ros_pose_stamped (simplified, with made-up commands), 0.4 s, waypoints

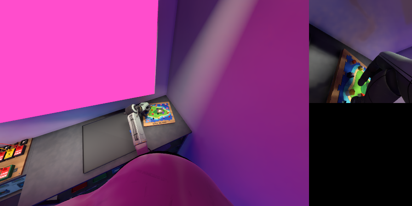R 649 165 67, 6 -34 -94, 100 -5 8, 15, tips 20 32 149, 21 81 150, 8 52 84, -13 48 77. Base. Head 9 50. Camera 107 12 868, 64 10 -76, 15 -99 0
pose: {position: {x: 0.6490, y: 0.1649, z: 0.0672}, orientation: {x: 0.718, y: 0.673, z: -0.098, w: 0.148}}
gripper: {position: 0.0152}
thumb: {thumb_x: 0.0195, thumb_y: 0.0320, thumb_z: 0.1487}
index: {index_x: 0.0205, index_y: 0.0809, index_z: 0.1499}
middle: {middle_x: 0.0081, middle_y: 0.0517, middle_z: 0.0844}
ring: {ring_x: -0.0133, ring_y: 0.0484, ring_z: 0.0767}
base: {forward: 0.0000, left: 0.0000, turn_left: 0.000}
head: {pan: 0.150, tilt: 0.868}

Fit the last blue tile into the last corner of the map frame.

pose: {position: {x: 0.5745, y: 0.2024, z: 0.0749}, orientation: {x: 0.846, y: 0.530, z: -0.017, w: 0.048}}
gripper: {position: 0.0151}
thumb: {thumb_x: 0.0197, thumb_y: 0.0318, thumb_z: 0.1487}
index: {index_x: 0.0203, index_y: 0.0802, index_z: 0.1497}
middle: {middle_x: 0.0081, middle_y: 0.0523, middle_z: 0.0893}
ring: {ring_x: -0.0133, ring_y: 0.0485, ring_z: 0.0795}
base: {forward: 0.0000, left: 0.0000, turn_left: -0.001}
